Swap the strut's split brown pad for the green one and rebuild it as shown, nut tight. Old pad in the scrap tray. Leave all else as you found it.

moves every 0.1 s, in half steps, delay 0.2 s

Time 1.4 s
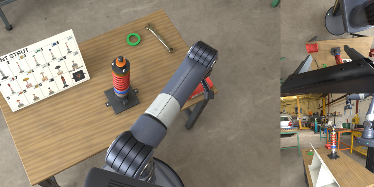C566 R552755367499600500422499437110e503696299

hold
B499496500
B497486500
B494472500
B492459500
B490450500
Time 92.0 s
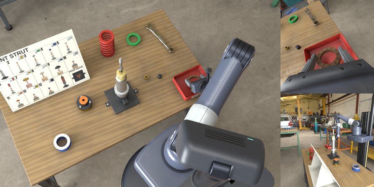C566 R587884441478570568595500531075e603760405

R500508500
hold
hold
R498498499500500500513
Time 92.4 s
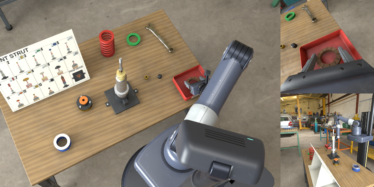C566 R587888441478570568595500531075e603762405

hold
hold
hold
hold
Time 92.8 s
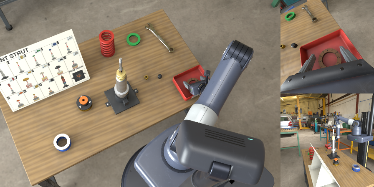C566 R587887441478570568595500531088e603762406

hold
R500482500
R500464500500500500523
R499454498
R496454501
R483468513
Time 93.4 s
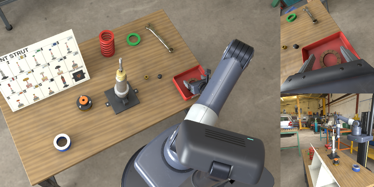C566 R587882441478570568595500531093e602756404

R463486530502498501500
R438500550507496504500
R419506566511496503500
R411508572511496503500
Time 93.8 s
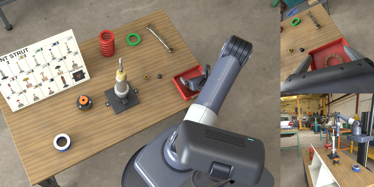C566 R582877445477569568595500532110e594753407

R408508575512494505500
R407510573514494506500
R407510573516494506500
R409510573516492506500
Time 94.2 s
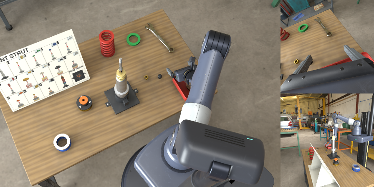C566 R563879461472563573594500535110e576760416

R409510573519490509500
R408510571522486510500
R406510570524482512500
R407508567520478511500
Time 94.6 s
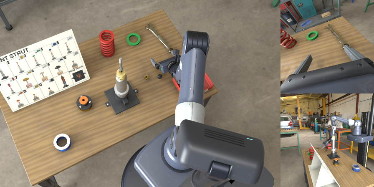C566 R542882477464551578591500541110e561770421

R413504559514478506500
R436502544507484504500
R461504530
R486502515502498499500
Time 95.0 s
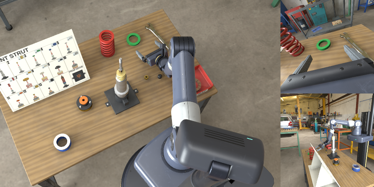C566 R523884491449538577584500555110e553781422

hold
hold
R501498498
hold
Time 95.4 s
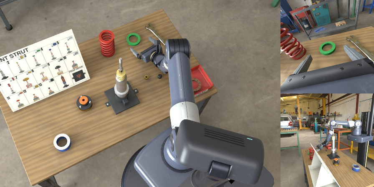C566 R519884494448537577583500556110e551782422

hold
hold
R502498499
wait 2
R501498498
hold
R497500503
R491504511
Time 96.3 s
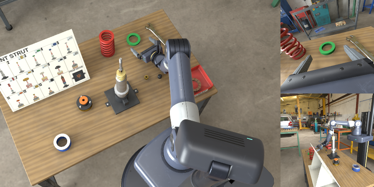C566 R519884494448537577583500556110e552782422

R478512525
R468520541
R464522546
R466520539
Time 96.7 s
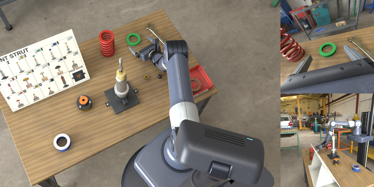C566 R515887500448537577583500556110e549787422

R478514530
R485510519
R491506513
R494506508
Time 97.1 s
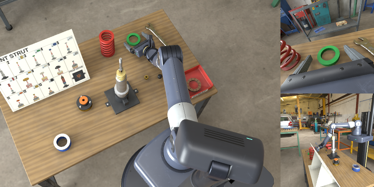C566 R509891507448537577583500556110e545795421

R495502506
R499500502
hold
hold
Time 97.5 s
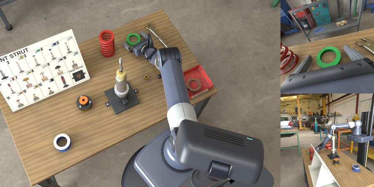C566 R508892509448537577583500556110e545797421

R501498498500500500460
R501498498500500500460
R499498498501500502460
hold
R502498499500500500500
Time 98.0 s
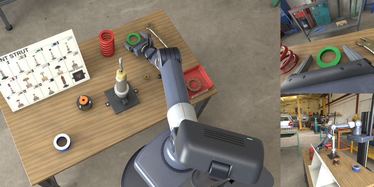C566 R508892508448537577583500556091e545798421

hold
hold
R499498498
hold
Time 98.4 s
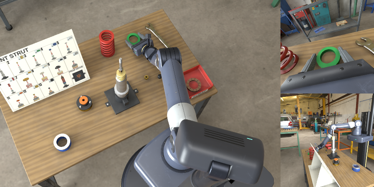C566 R508892509448537577583500557071e545798421

hold
hold
R499480498
R499460496
R498440486500498500500
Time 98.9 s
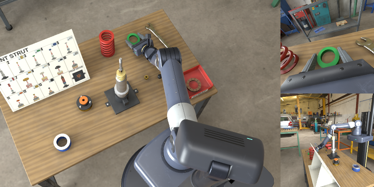C566 R508891508448537577583500556071e545796421

R494430473
R488414453500496500500
R484406434500492500500
R482404426500490500500
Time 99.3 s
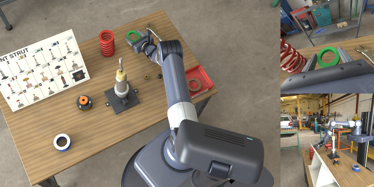C566 R506873501446538575581500558070e544778421

R482402426500488500500
R482398426500486500500
R484398425501486502500
R485400427501486502500
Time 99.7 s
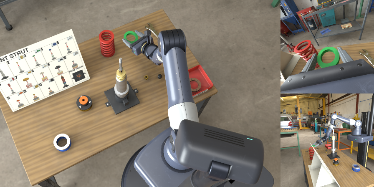C566 R503855487441538571577500564071e543754415

R487396427500484500500
R487396429500482500500
R487394429500480500500
R488398431500480500500
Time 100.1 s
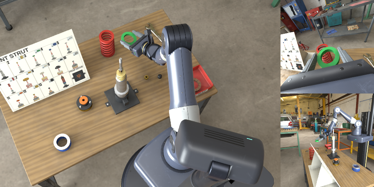C566 R501833471433538564569500572071e545732404

R488396431501480502500
R490394430501478502500
R490392430500476500500
R489398428500476500500
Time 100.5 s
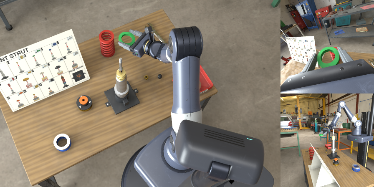C566 R498811456424537554558500581071e548714387

R490400424500474500500
R489406414500474500500
R487418406498474501500
R481450401498478501500
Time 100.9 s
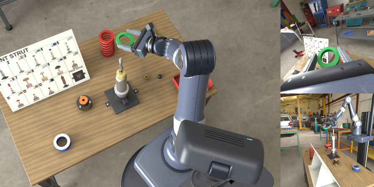C566 R496790439416538540542500591071e552702365

R480482404500484500500
R485510429500490500500
R494532464
R497564488
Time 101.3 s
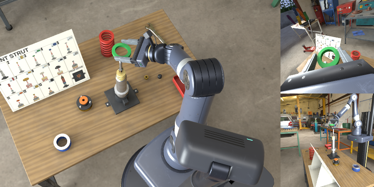C566 R492785420412538529532500595070e553697351

R499590498
R500606500
R500606500
R500582500
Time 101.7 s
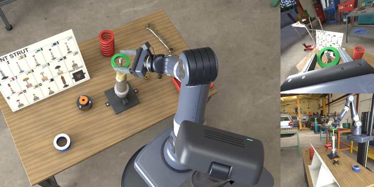C566 R492803419412538529531500595072e550703369

R502552499
R501524498
R501508498500500500493
R501500498500500500504
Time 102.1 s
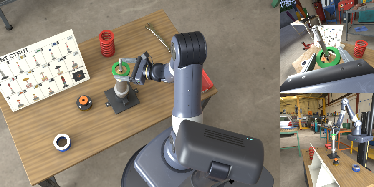C566 R492815419412538529531500595076e547712383

hold
hold
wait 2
R501516502
R501534502
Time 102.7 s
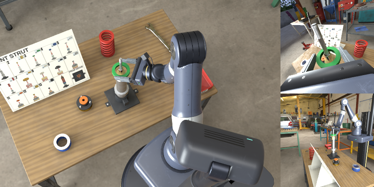C566 R492816419412538529531500595077e547712383

R501554502
R502562499
R502554499
R502542499
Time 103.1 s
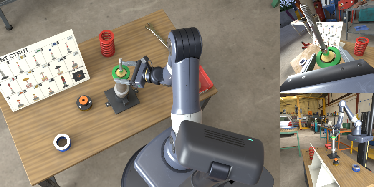C566 R492826419412538529531500595077e546720393

R500544500
R502556499
R500578500
R501594498
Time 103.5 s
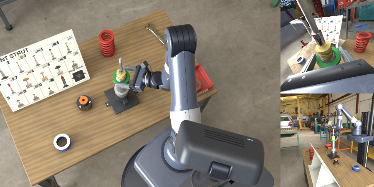C566 R492837419412538529531500595077e544731402

R500592500
R502578499
R501554498
R502528499
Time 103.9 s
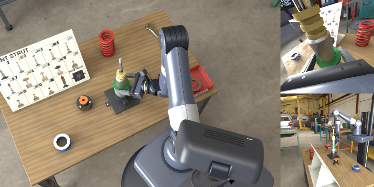C566 R492856419412537529531500595077e542751414

R501514498
R499508498
R500504500
hold
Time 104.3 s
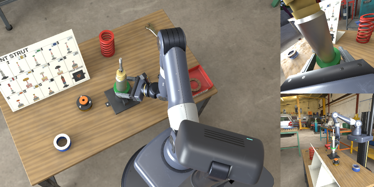C566 R492861419412537529531500595077e542755416

hold
R500498500
hold
R500500500500500500500
R501500498
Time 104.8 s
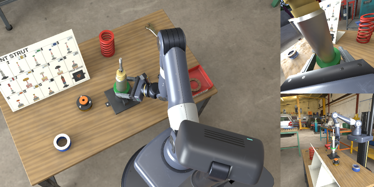C566 R492861419412538529531500595077e542755416

R500498500
hold
hold
hold
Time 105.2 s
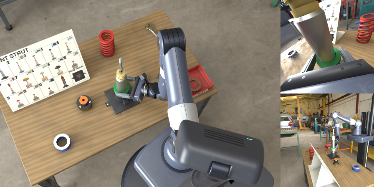C566 R492861419412537529531500595077e542756416

hold
R500500500500500500515
hold
hold
R501498498
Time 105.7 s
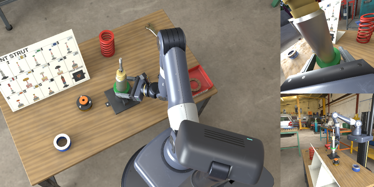C566 R492861420412538529531500595087e542755416

hold
hold
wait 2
R519500492
R539502484500500500519
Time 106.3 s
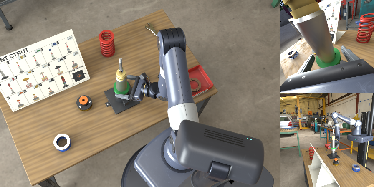C566 R492860419412538529531500595092e542755416

R559496468501498502500
R568490448501494502500
R551480420501486502500
R521472394501476502500
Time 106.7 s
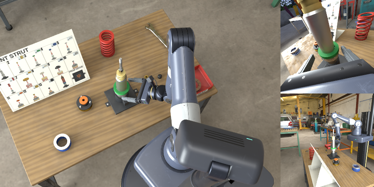C566 R503860413411537527529500596092e556757417

R477478386500464500500
R441492392499454498500
R413508411499454498500
R400522430499458498500
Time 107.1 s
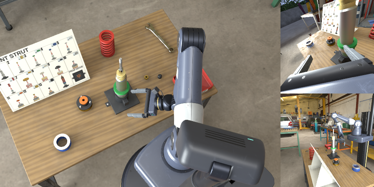C566 R498856388407537501501500600110e555756417

R396532445499468498500
R392536453500474500500
R395540456500482500500
R398540459500488500500
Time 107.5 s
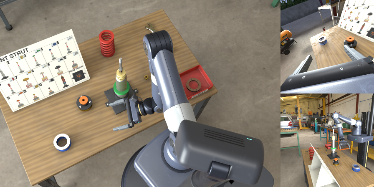C566 R475863376410538479478500598110e521760411

R396544460500492500500
R399544461
R403546462
R408546465501502502500
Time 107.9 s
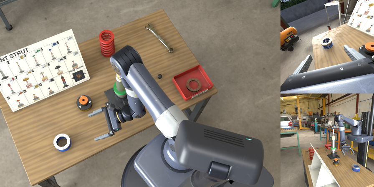C566 R455872368411538474473501596110e496767397

R430538475
R459524487
R480512496
hold
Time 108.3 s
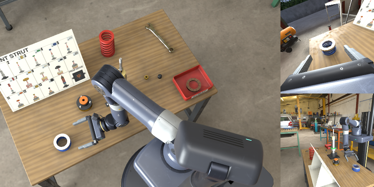C566 R440880362411537475473500596110e483775384

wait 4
R502498501
hold
R502498501
hold
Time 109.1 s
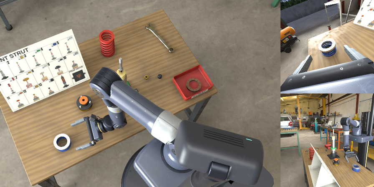C566 R439881362411537475473500596110e482775384

hold
R491506498
R479514494
R462526486
R449534484
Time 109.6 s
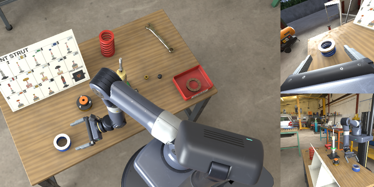C566 R436883361411537475473500596110e481777382

R449534484
R461526487
R472518491
R482512495
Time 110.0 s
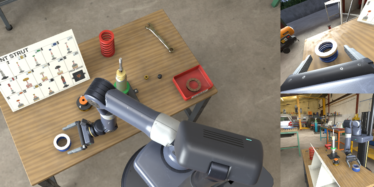C566 R426889359411537475473500596110e476783375

R487508498
R491506497
R495502497
hold
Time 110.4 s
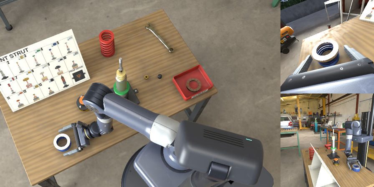C566 R422892358411537475473500596110e475786373

hold
R502498501500500500460
hold
R502498499
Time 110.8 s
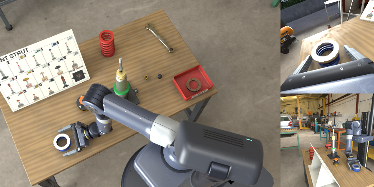C566 R422892358411537475473500596106e475786372

hold
hold
hold
hold
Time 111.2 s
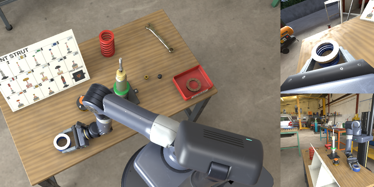C566 R422892357411537475473500596074e475786372

hold
R502498499500500500495
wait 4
R502482501
R504464501
R508454506501502502500
R514452512501506502500
R529438529501512502500
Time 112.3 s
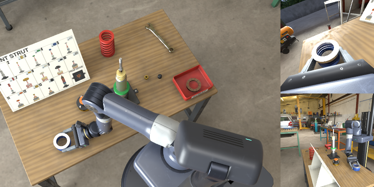C566 R423887358411538475474500596074e475780373

R546420543501516502500
R556410548500518500500
R556406548500518500500
R555402546501518502500
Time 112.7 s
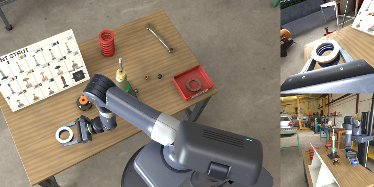C566 R432871366409538486485500599074e481765377

R555400544499518502500
R555396544498516501500
R554398540500514500500
R553398538501514502500
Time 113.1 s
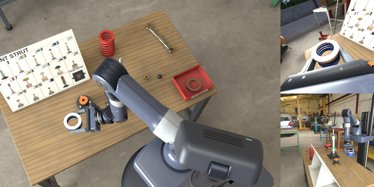C566 R443850376407538498498500600074e493743381

R554394540501514502500
R551398539500514500500
R551396539500512500500
R553396538501512502500
